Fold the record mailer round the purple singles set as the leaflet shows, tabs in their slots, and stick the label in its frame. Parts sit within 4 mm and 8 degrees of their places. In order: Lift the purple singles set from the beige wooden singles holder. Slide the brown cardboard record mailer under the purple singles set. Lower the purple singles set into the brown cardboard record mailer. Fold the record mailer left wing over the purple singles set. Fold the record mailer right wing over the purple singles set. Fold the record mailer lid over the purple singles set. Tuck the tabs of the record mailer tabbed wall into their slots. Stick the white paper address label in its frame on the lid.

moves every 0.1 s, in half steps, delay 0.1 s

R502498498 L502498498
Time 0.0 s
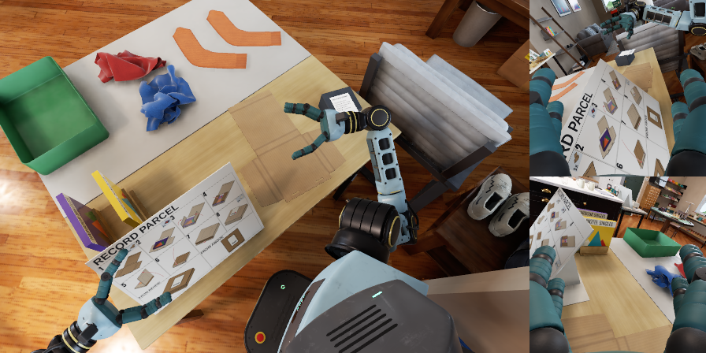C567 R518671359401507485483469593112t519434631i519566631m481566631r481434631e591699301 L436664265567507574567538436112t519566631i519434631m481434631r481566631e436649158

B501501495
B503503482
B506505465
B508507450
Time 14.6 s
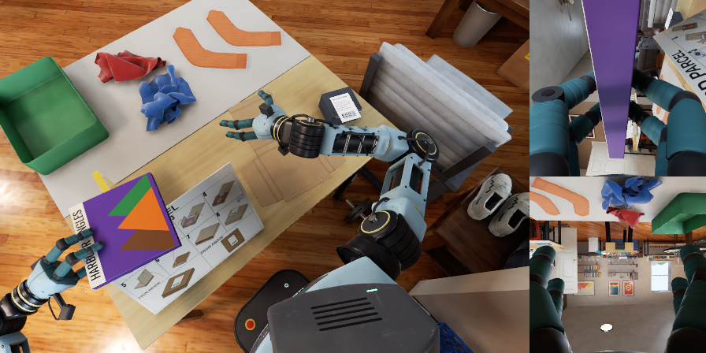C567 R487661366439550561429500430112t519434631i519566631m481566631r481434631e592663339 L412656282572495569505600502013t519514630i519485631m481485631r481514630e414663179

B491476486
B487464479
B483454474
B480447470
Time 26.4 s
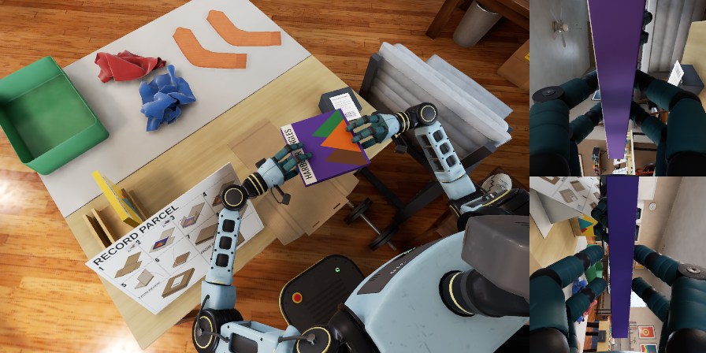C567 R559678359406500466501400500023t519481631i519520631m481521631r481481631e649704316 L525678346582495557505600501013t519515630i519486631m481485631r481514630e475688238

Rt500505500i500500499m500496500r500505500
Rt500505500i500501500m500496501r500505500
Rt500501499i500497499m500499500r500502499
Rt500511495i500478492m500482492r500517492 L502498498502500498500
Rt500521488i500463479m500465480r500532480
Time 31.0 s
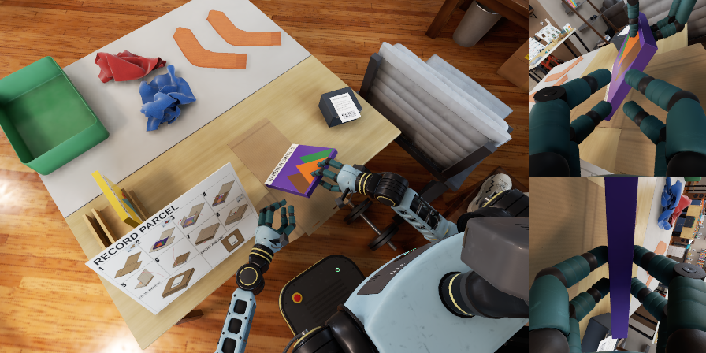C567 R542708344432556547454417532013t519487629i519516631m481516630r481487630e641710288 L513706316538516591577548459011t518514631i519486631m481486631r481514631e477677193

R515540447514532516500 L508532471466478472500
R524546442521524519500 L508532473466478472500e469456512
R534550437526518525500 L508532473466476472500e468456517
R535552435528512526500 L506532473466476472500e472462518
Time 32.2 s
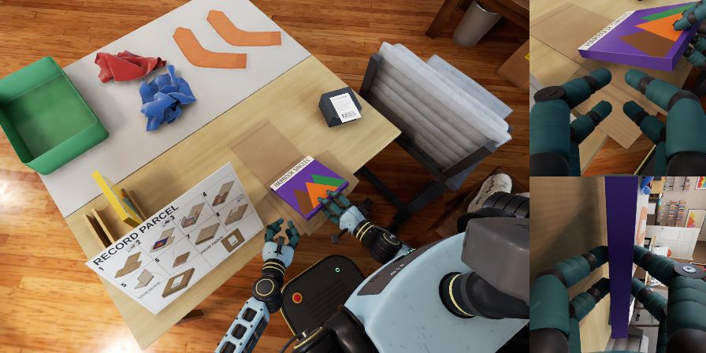C567 R548721328438531572480405524013t519487629i519516631m481516630r481487630e648693251 L515719305523545586597500475011t518514631i519486631m481486631r481514631e469664197

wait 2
R502498502 L502498502
R503498504 L503500504
R503496504t500525487m500459469
L503500504
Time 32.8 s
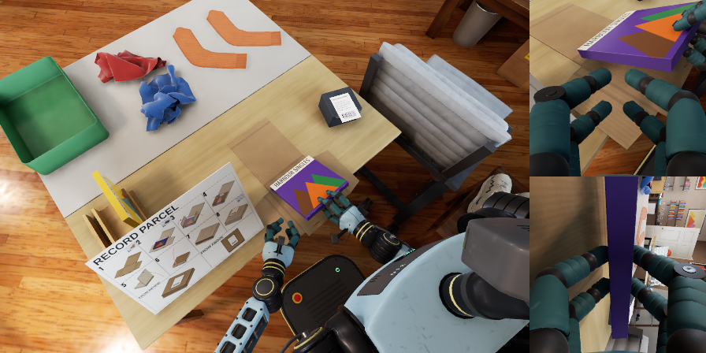C567 R548721328438531572480405524013t519487629i519516631m481516630r481487630e648693251 L515719305523545586597500475011t518514631i519486631m481486631r481514631e469664197

hold
hold
hold
R505508493503500504500
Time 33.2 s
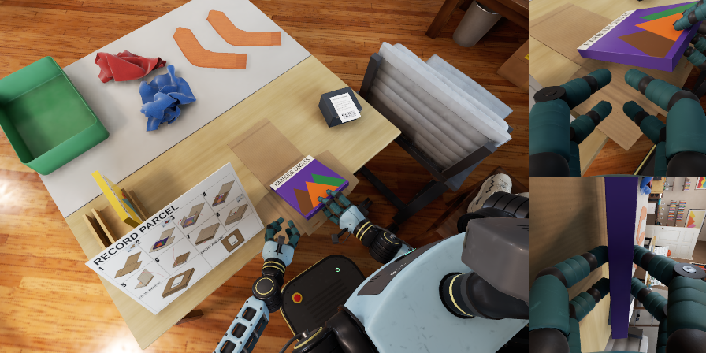C567 R548721328438531572480405524013t519487630i519516631m481516630r481487630e648693251 L515719306523545586597500475011t518514631i519486631m481486631r481514631e469664197

R508518483505502503500
R511528474505502505500
R510530470507500505500
R509532475509500509500
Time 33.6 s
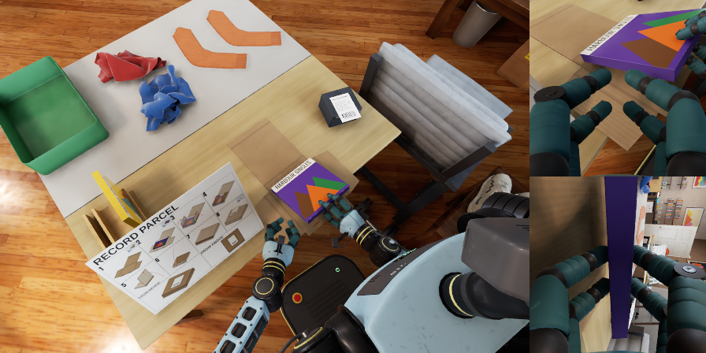C567 R549724326439529573481404522013t519487630i519516631m481516630r481487630e647691248 L515719306523545586597500475011t518514631i519486631m481486631r481514631e469664197

R509532481512500511500
R510534486516500514500
R509532491516500514500t500519491i500466479m500466478r500532480
R508524497507500507500t500507498i500487495m500487495r500512495
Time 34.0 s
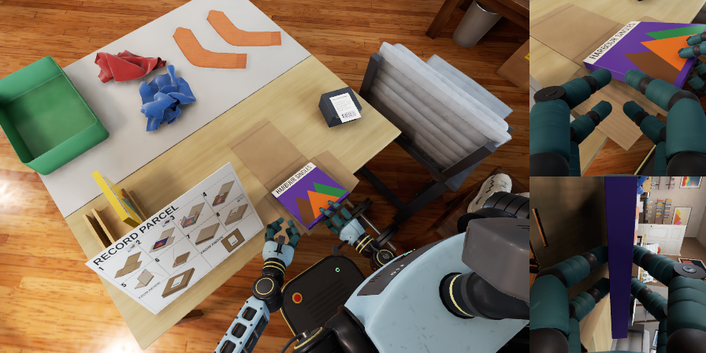C567 R550730322437521575487402516013t519487630i519516631m481516630r481487630e653695256 L515719306523545586597500475011t518514631i519486631m481486631r481514631e469664197

R504516501495500497500t500499500i500501500m500501500r500499500
R500508502486498490500t500497500i500503500m500503500r500497500
R498506502484498486500t500500499i500500499m500500499r500500499
R499506504484500486500t500499500i500501500m500501500r500499500
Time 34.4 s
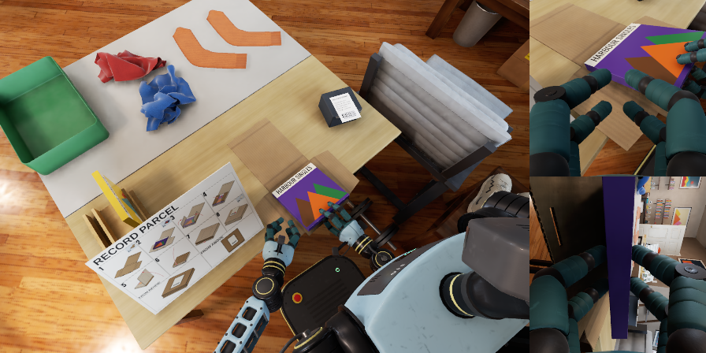C567 R551733322437524574485403518019t519484630i519519631m481518631r481484631e654696259 L515719306523545586597500475011t518514631i519486631m481486631r481514631e469664197

R499504504484500486500t500495500i500506500m500506500r500494500e452470434
R499504506482500484500t500489500i500509500m500509500r500489500e454474444
R497504506482500486500t500490500i500506500m500506500r500490500e462482461
R497504508484500486500t500488500i500506500m500506500r500488500
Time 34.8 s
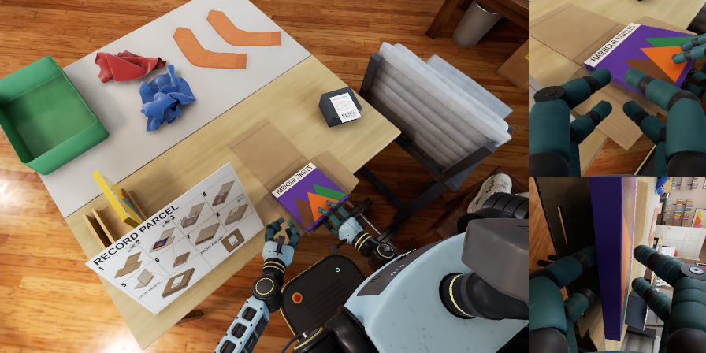C567 R550734323440536571477407528032t519476630i519524631m481524631r481476631e648692249 L515719306523545586597500475011t518514631i519486631m481486631r481514631e469664197

R497504505484498486500t500491501r500491500e493510507 L505504495498498500500
R503504495r500493500 L528522470490496503500
R512502486491498495500i500499500m500499500r500499500 L551544443482494504500
R519500477t500508499i500489498m500489498r500513498 L566564424478492505500
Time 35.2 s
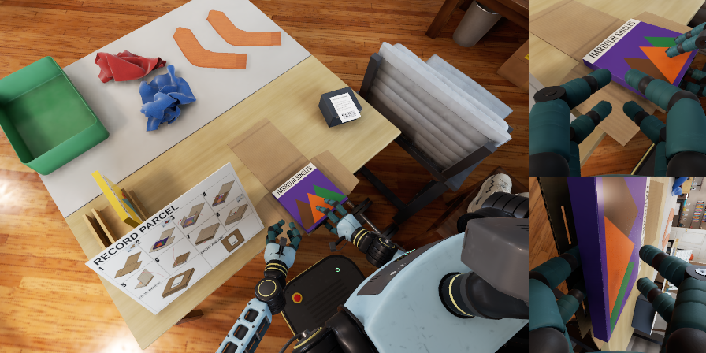C567 R550735324442545568471411534045t519466631i519528631m481528630r481466631e645692248 L516720304522546586597500476011t518514631i519486631m481486631r481514631e469665197

R522496473t500517496i500477493m500477493r500526494 L568578422480492505500
R521482477t500523494i500470488m500471489r500533489 L558594437486490504500
R516468488t500510497i500486495m500486495r500518495 L543612458492490501500
R505458507500494498500t500490503i500520505m500520505r500488503 L529628478498488500500
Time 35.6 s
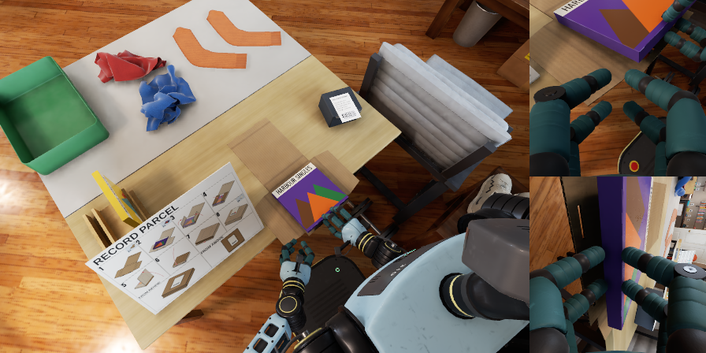C567 R553734319442547567470412536005t519484627i519506624m481506624r481488626e647688245 L527735292515556581598500481011t518514631i519486631m481486631r481514631e474671193

R494456527497486496500i500526508m500525507r500479506 L521628491500490500500
R484468547495474493500m500521506r500482505 L516594496500492500500
R478484560492462489500 L510552497
R475494568492456489500
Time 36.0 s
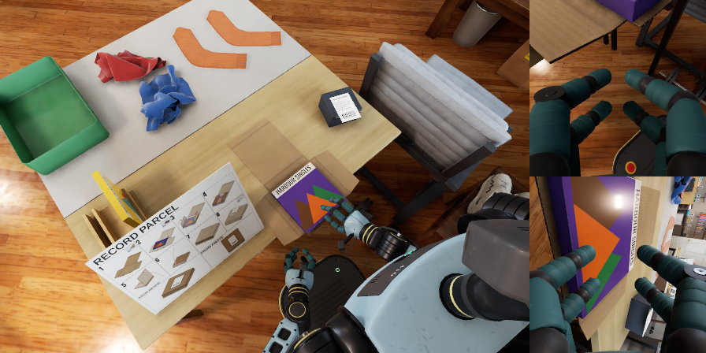C567 R552728322439549563466413535037t519472631i519526631m481526630r481474631e653692253 L530753290511555582599500486011t518514631i519486631m481486631r481514631e485684191

R474498572492454487500
R474500574492454487500
R476500572492454487500
R479504566492460489500
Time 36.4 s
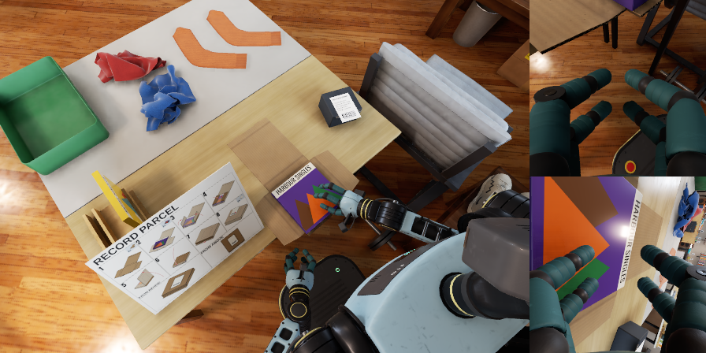C567 R547728334429556541451417527042t519471631i519529631m481529631r481471631e658704283 L530755290511556582599500487011t518514631i519486631m481486631r481514631e487685191

R485510555493468491500
R491522538495480495500
R497530521
R499526508
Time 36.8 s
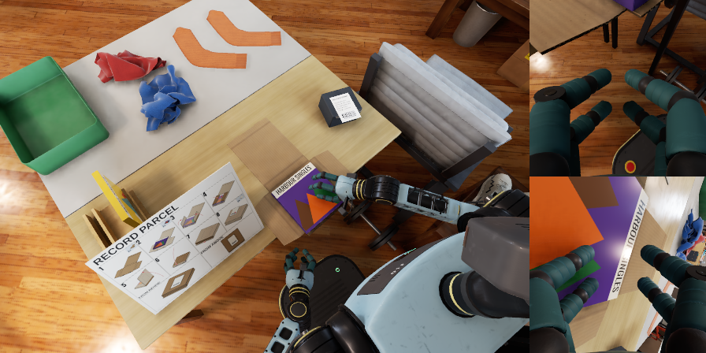C567 R544730342426561527443421521042t519471631i519529631m481529631r481471631e658703306 L530755290511556582599500487011t518514631i519486631m481486631r481514631e487685191

hold
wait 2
R500504500t500497501r500497501
Rr500496501
Rt500496501
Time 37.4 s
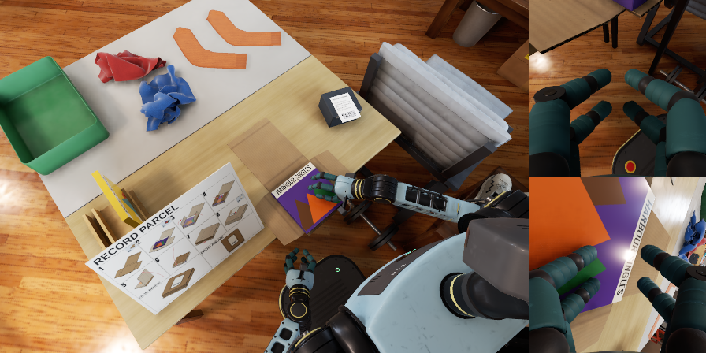C567 R544732343425561526442421520040t519473631i519529631m481529631r481473631e659702307 L530755290511556582599500487011t518514631i519486631m481486631r481514631e487685191

Rt500495501r500495501
L498500500
Rt499494501r500494501
hold
Rr500493500
Rt500494500
Rt500493500
Rr500493501
Rr500493501 L498476500500502500500
Rr500493501 L494432501498506500500
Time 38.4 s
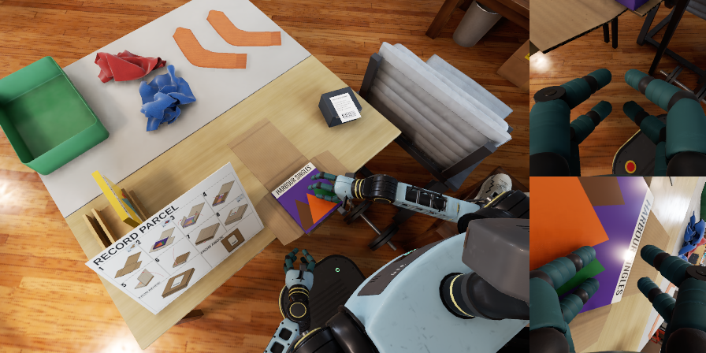C567 R544732343425561526442421520041t518472631i519529631m481529631r481472630e658702308 L530755290511556582599500487011t518514631i519486631m481486631r481514631e487685191

Rt500493501 L488394504496510501500
Rr500493501 L483374508496512501500
Rr500492501 L473376524502512500500
L460390546510510499500
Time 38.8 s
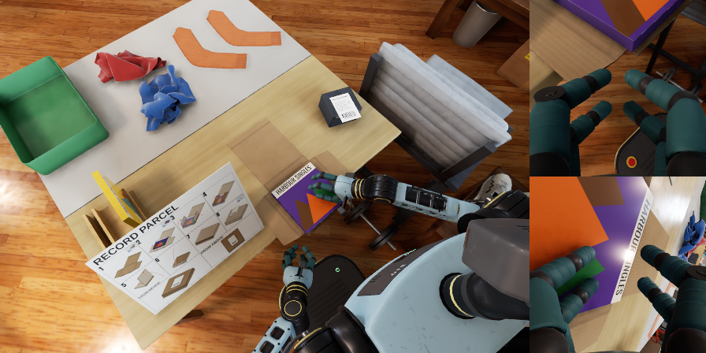C567 R544732343425561526443421520041t518472631i519529631m481529631r481472631e658702307 L528741290514557581599500483011t518514631i519486631m481486631r481514631e478676192

L445406566518510498500
L433418582524510495500
Rr500492502 L439434573522508495500
L460458548
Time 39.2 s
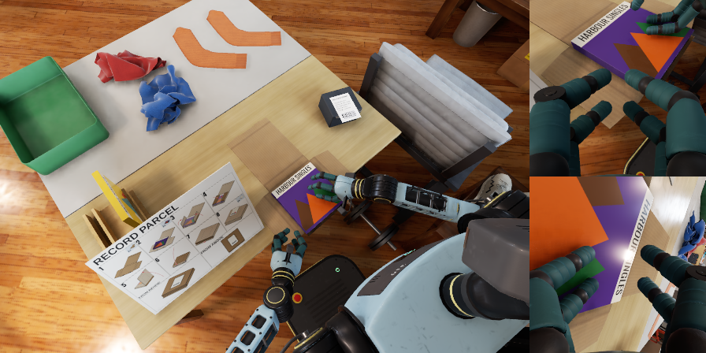C567 R544732343425561526443421520041t518471631i519529631m481529631r481472631e658702307 L518723301521550584597500476011t518514631i519486631m481486631r481514631e470665196

Rt501493502 L483480523508502499500
hold
Rt501493501r500492501
hold
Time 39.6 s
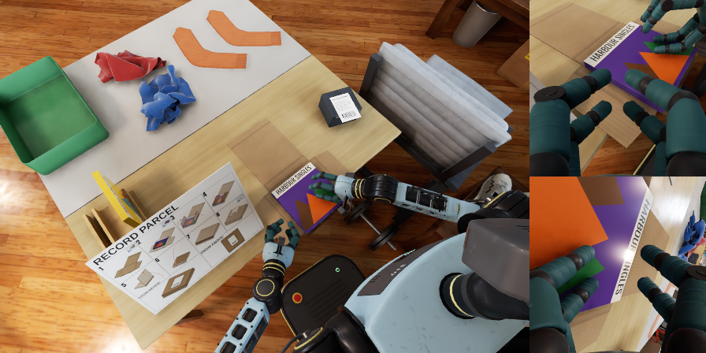C567 R544732343425561526442421520042t519471632i519529631m481529631r481471632e659702307 L515719305523545586597500475011t518514631i519486631m481486631r481514631e468663197

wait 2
L502498502
Rr500491500 L505494505504500497500
L512482511509502495500
Rt500492500 L522470515517506492500
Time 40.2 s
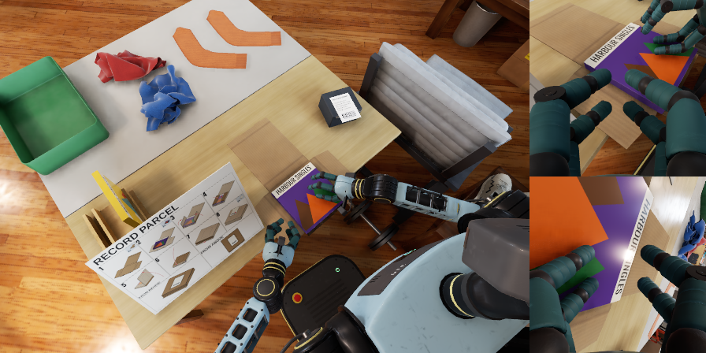C567 R544732343425561526442421520042t519471631i519529631m481529631r481471631e659702308 L515719305522545586597500475011t518514631i519486631m481486631r481514631e468664197

L533456518523508489500
L541448519526512484500e517528492
L547444516528516484500e519530491
Rt500493501 L550448511526520484500e525534489
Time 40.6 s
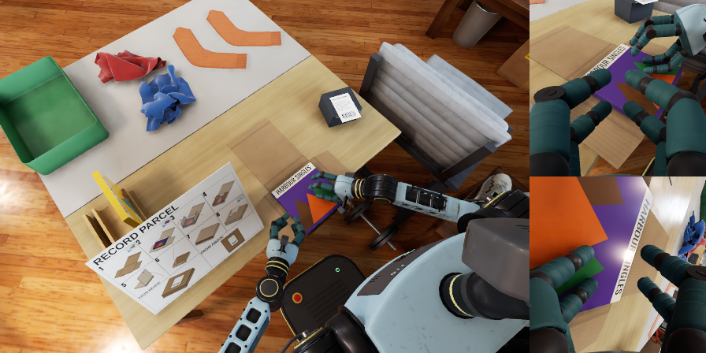C567 R544732343425561526442421520042t519471631i519529631m481529631r481471631e658702308 L520712308529533590596497471011t518514631i519486631m481486631r481514631e470667196

Rr500492501 L551458503520522487500e530538484
L544472496511522492500e535540479
L533492493504518497500e541540474
L517512492495512505500e545538474
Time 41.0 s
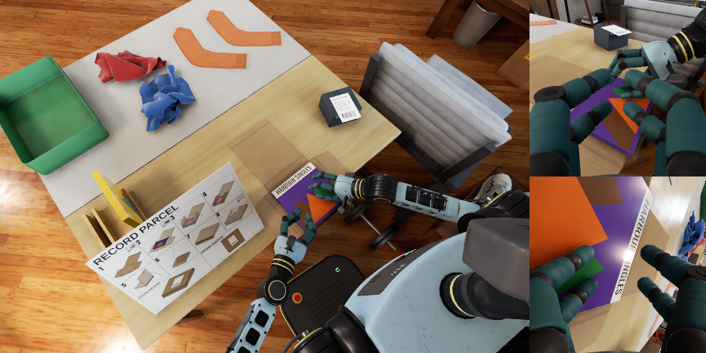C567 R544732343425561526442421520042t519471631i519529631m481529631r481471631e658702308 L528705309541519589591494459011t518514631i519486631m481486631r481514631e474672193

L499530492485504510500e545534472
L477544491478494515500e545526472
L458552492476484515500e543520472
L444554492474478518500e541516472
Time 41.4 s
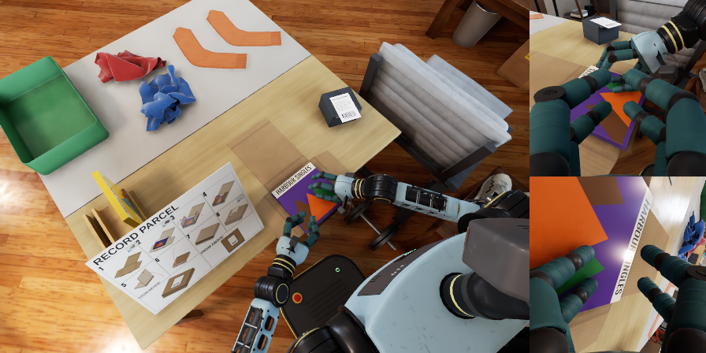C567 R544732343425561526442421520042t519471631i519529631m481529631r481471631e658702308 L529708307544526586589495455011t518514631i519486631m481486631r481514631e482678189

L440548492476474517500e539514474
L440540492480474515500e533510479
Rt499493501 L451530493486476512500e528508482
L465520495491482507500
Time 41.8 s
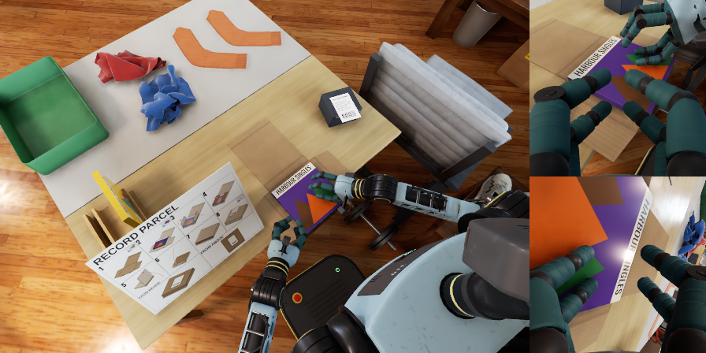C567 R544732343425561526442421520042t519471631i519529631m481529631r481471631e659702308 L521716306532539586594497466011t518514631i519486631m481486631r481514631e487680185

L481510497495490505500
Rr500492502
hold
hold
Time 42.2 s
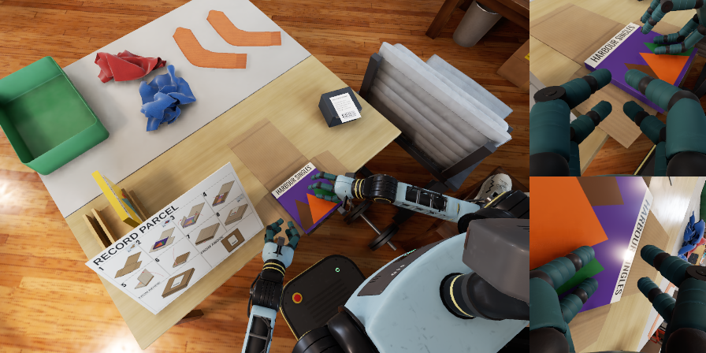C567 R544732343425561526442421520042t518471631i519529631m481529631r481471631e658702308 L515719305523545586597500475011t518514631i519486631m481486631r481514631e489680184

Rr500492501 L495526525486496504500
Rt500494501 L491550552471492506500
L488568570461488507500
L488572576459488508500
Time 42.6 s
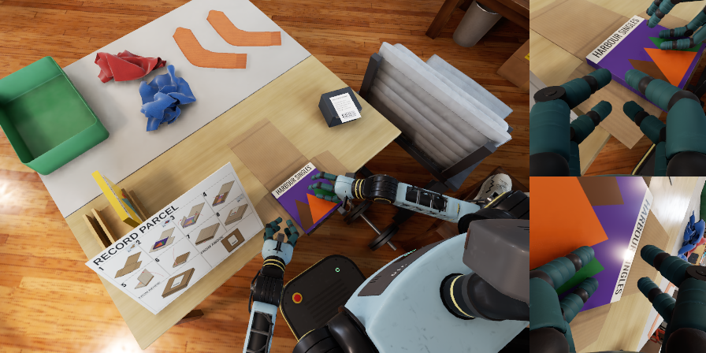C567 R544732343425561526442421520042t518471631i519529631m481529631r481471632e658702307 L514723308520551584597500477011t518514631i519486631m481486631r481514631e492686187

Rt501494501 L491566564463490507500
L495560549473494506500
L498550529482496504500
Rr500492500 L500542512
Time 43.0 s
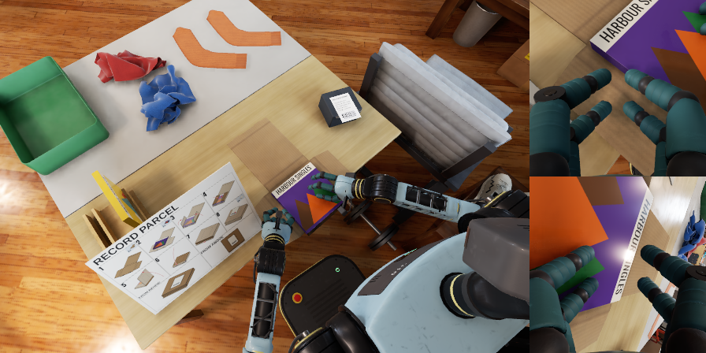C567 R544732343425561526442421520042t518471631i519529631m481529631r481471632e659702307 L512734318513567573598500482011t518514631i519486631m481486631r481514631e497700203

L501528504
hold
hold
Lm500500501r500501501
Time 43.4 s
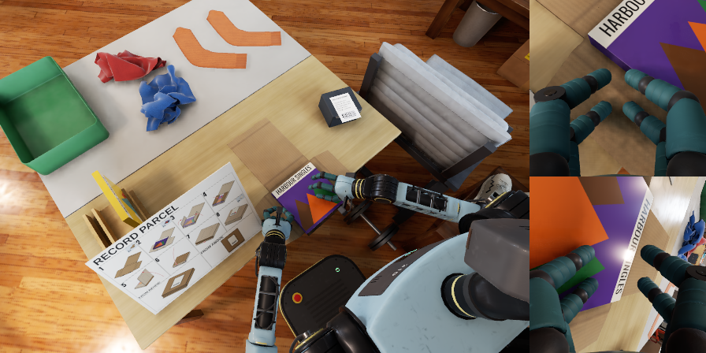C567 R544732343425561526442421520042t519471631i519529631m481529631r481471631e658702308 L512739321511570570599500484011t518514631i519486631m481486630r481513630e498702206

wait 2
R499508504t500493500
R497508508r500491501 Lr500502501
R496508513 Lr500502502
R494508517
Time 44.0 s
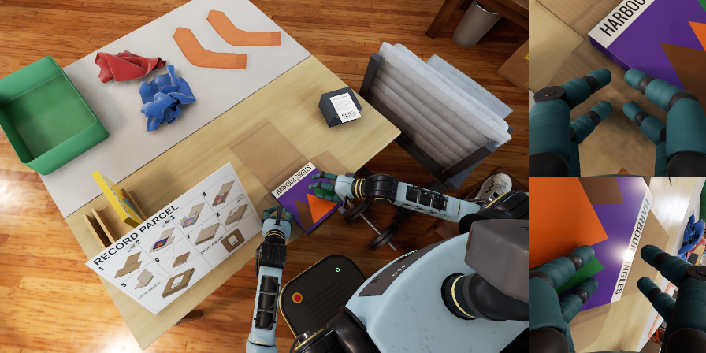C567 R544732343425561526443421520042t519471631i519529631m481529631r481471631e658702308 L512739321511570570599501484011t518514631i519486631m481486631r481513630e498702206

R495510521 Lm500499501
R495510521 Lm500499501
Rr500493501 Lr500503502
Rt499495501
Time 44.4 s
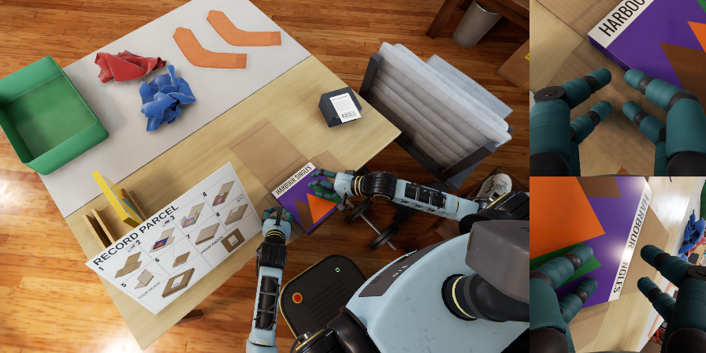C567 R544732345425561526443421521043t519470631i519529631m481529631r481470631e658702309 L512739320511570570599501484011t518514631i519486631m481486631r481513631e498702206

Lm500500501
Rt499496501 Lr500504502
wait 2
R501488490502504500500t500496501r500493501 Lr500504502
R504472469502508500500 Lr500505502
R504470439503520504500
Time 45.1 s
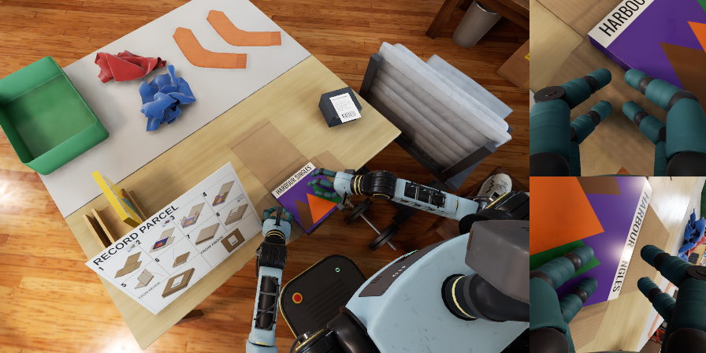C567 R544732346425561526442421521043t518470631i519529631m481529631r481470631e657702310 L512739320511570570599501484011t518514631i519486631m481486631r481513631e498702206

R505480417503532506500t500502500r500502500 Lm500499501
R505492404505544507500t500504499r500506499
R506496400505548507500
R506496400505550509500
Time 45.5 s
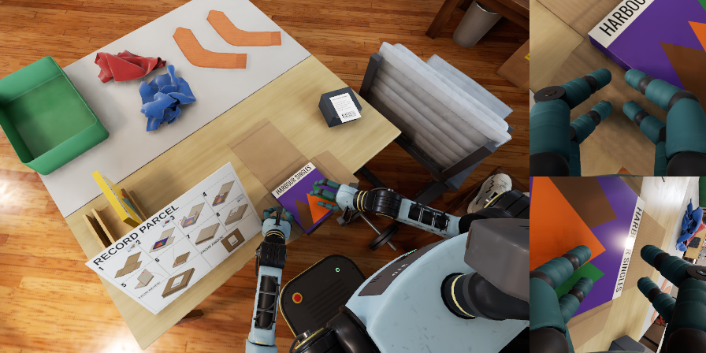C567 R545728334429559538448419527044t518468632i519529631m481529631r481466632e656705291 L512739320511571570599500484011t518514631i519486631m481487631r481513631e498702206

R505498402505550509500t500501500e462442301 Lm500498501r500505502
R502508413505544507500e461432332
R500520429505536505500r500501500e462436374
R496536454505522503500
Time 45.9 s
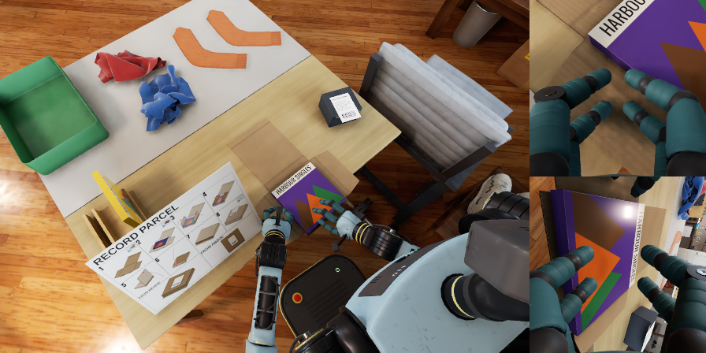C567 R546728318439555558461416538042t518471631i519529631m481529631r481470631e651698260 L512739320511570570599500484011t518514631i519486631m481487631r481513631e498702206

R493546481
R492540503500504500500 Lr500506502
R494524515
R495510521
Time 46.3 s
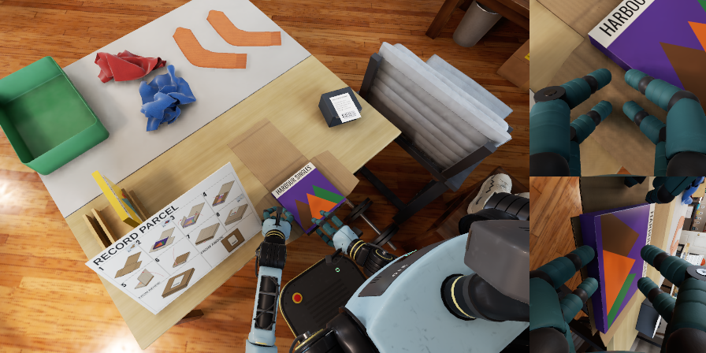C567 R546734313444552565466415540042t518471631i519529631m481529631r481471631e647694251 L512739320511570570599500484011t518514631i519486631m481487631r481513631e498702206

R495504521 Lm500497501
R495502521
R495502519
R496502515
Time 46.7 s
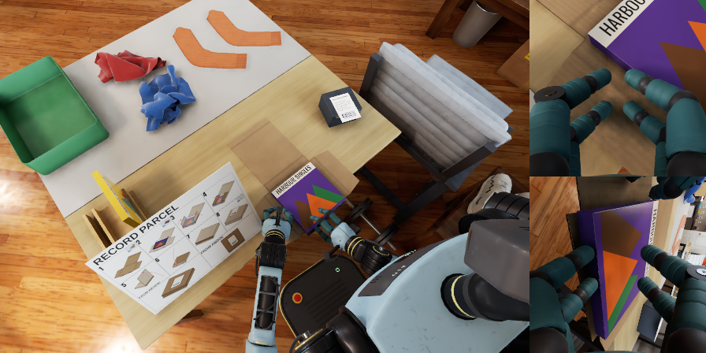C567 R545735315445553564466415540042t518471631i519529631m481529631r481471631e645696252 L512739320511570570599500484011t518514631i519486631m481487631r481514631e498702206

hold
hold
hold
R499500508 Lr500507502
R497500510 Lm500496501
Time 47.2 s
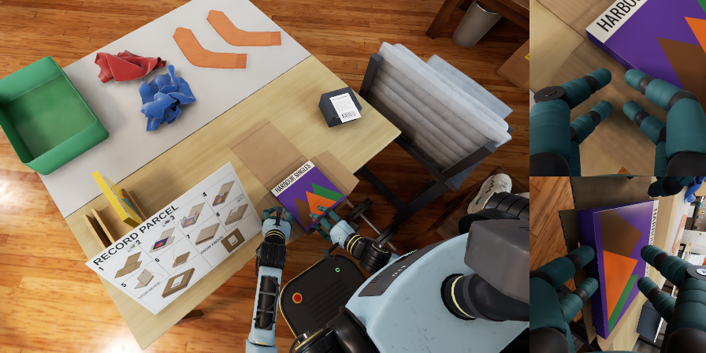C567 R545735317445553564466415540042t518471631i519529631m481529631r481471631e645696253 L512739320511570570599500484011t518514631i519486631m481487631r481513631e498702206

hold
R499500506
R508490497t501501499
R515478492
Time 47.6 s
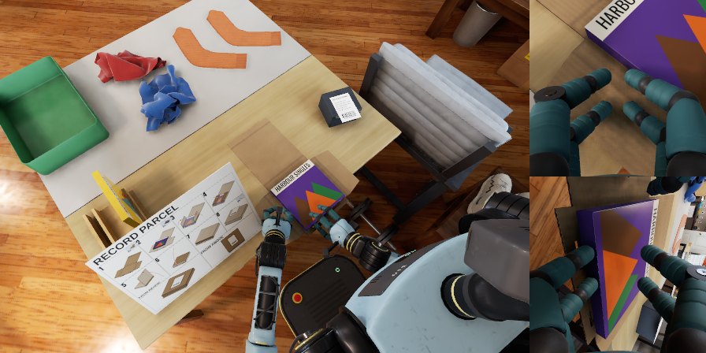C567 R544735318445553564466415540042t518471631i519529631m481529631r481471631e645697254 L512739321511570570599500484011t518514631i519486631m481486631r481514631e498702206

R516460502500496500500 Lm500496502r500507503
R513452520500490498500 L500512498
R506462546497478496500t499499501 L505494489498496500500
R499478565495466495500 L511474474498494500500
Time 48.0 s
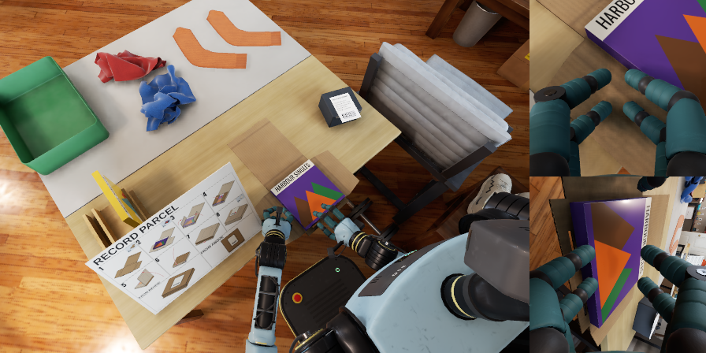C567 R547730318444553563465415540041t519472630i519529631m481529631r481471631e648696254 L512739320511570570599500484011t518514631i519486631m481486631r481514631e498702206

R492492576495458495500 L525466450502494500500m500496501
R493496578495454493500 L540468426506496499500m500501500r500499500e517464419
R493498580495452493500 L553482404510498499500m500502499r500496498e524446396
R493500578495452493500 L560494393510500499500m500503499r500495498
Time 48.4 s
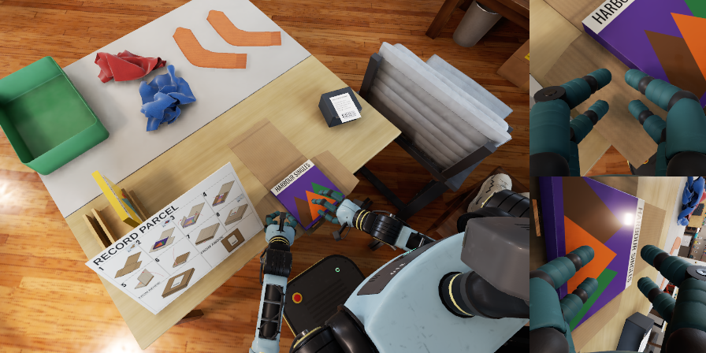C567 R546727329434557549454418533042t518471631i519529631m481529631r481471631e653704275 L515735314509570571599500487011t518514631i519486631m481483632r481520633e500700199

R494506572495458493500 L560506393510500499500
R496512561497466494500 L557520401510500499500
R500524540497478496500 L548546423512500498500
R501532522 L539574444512498498500
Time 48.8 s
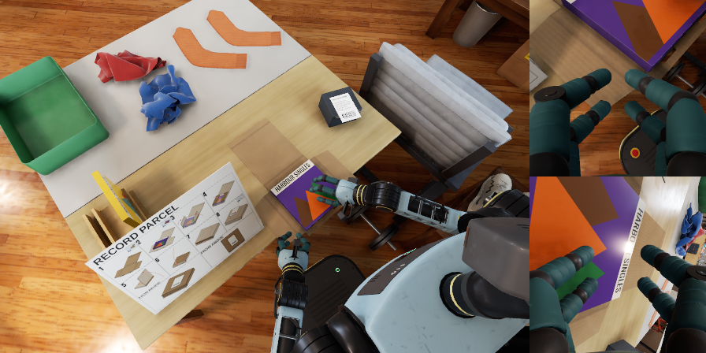C567 R544728339427560532445420524042t518471631i519529631m481529631r481471631e657704301 L523734299509567574599500487011t518514631i519486631m481485631r481515631e507689181

R501528510 L528600468512498498500
L520610483512498498500r500499500
L513584492
hold
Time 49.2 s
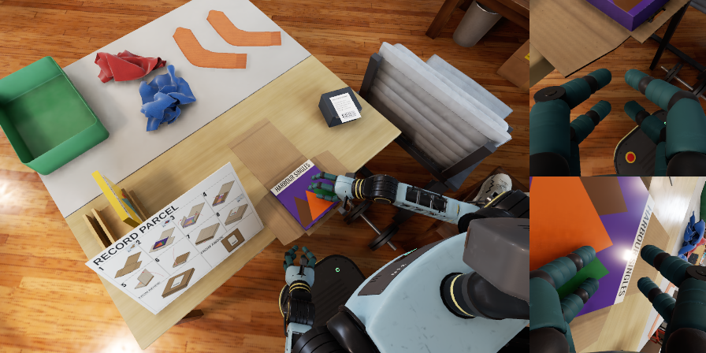C567 R544732343425561526442421520041t518472631i519529631m481529631r481472631e658703306 L529749290509560579599500488011t518514631i519486631m481485631r481515631e515687177

Rr500498500 L502518498
Rr500497501
Rt501497500
Rt501496500r500496501
